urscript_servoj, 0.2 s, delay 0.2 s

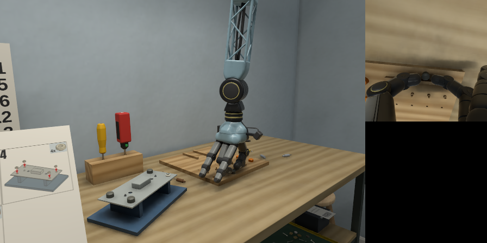R joints 39 72 4 104 -38 6 -69, 525 -324 25, 0 0 -100, 34 94 0, 21, tips 0 -23 157, 30 125 157, 0 21 160, -30 125 156. Torso joints 800. Camera 296 537 349, 43 -89 -17, -90 -43 -2
servoj([0.6737, 1.2500, 0.0716, 1.8135, -0.6708, 0.1030, -1.2093])
rq_move(220)
set_thumb([0.000, -0.023, 0.157])
set_index([0.030, 0.125, 0.157])
set_middle([0.000, 0.021, 0.160])
set_ring([-0.030, 0.125, 0.156])
set_torso([0.800])

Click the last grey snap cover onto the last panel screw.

servoj([0.6729, 1.2509, 0.0704, 1.8133, -0.6710, 0.1001, -1.2089])
rq_move(224)
set_thumb([0.000, -0.021, 0.158])
set_middle([0.000, 0.019, 0.160])
set_ring([-0.030, 0.125, 0.157])
